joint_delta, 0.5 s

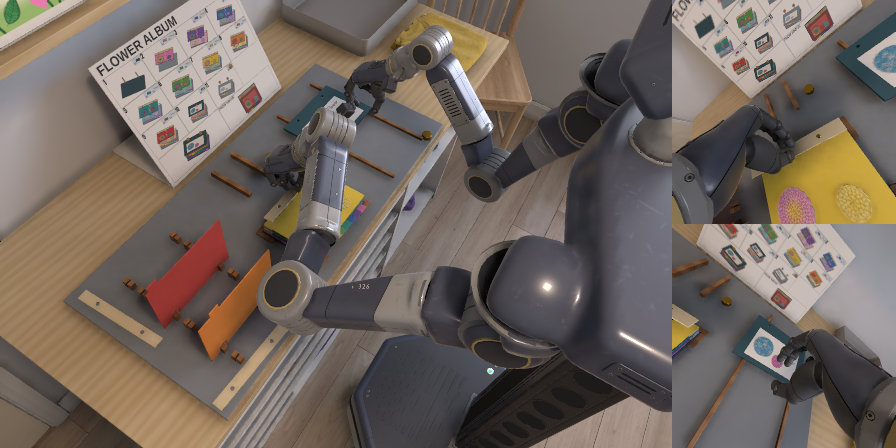R joints 19 27 -9 105 9 -94 -5, 520 -262 128, 0 0 -100, 100 -1 0, 30, tips 15 24 124, 23 69 125, 7 69 125, -10 40 66, -22 39 59. L joints 10 63 -76 79 33 -85 65, 543 -8 89, -13 0 -99, -99 -4 13, 4, tips 14 -34 125, 23 -50 124, 7 -56 127, -10 -41 58, -21 -41 52. Torso joints 601. Base. Camera 161 547 941, 24 -51 -83, -85 -53 7

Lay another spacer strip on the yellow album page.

Rt500501500i500500500m500500501r500500500l500500500 L500495498497496505500496t501492497i500500500m499507497r500501500l500500500 B500500500
